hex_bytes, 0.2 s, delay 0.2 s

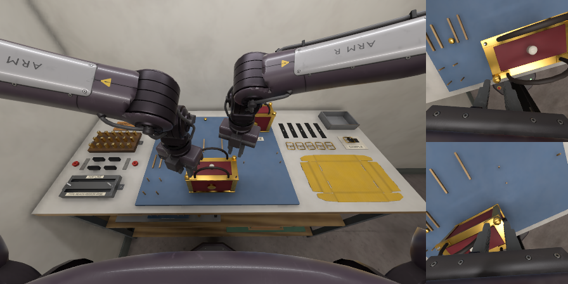R 77 414 302, 0 100 0, 93 0 -38, 24. L -86 414 227, 1 100 0, 93 -1 -38, 24. Base. Head 0 50. Camera 588, 0 77 64, 100 0 0

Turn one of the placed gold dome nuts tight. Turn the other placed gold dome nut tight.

8057FD80A7FF800280C908067FC80681A80929CC8A800800800800800
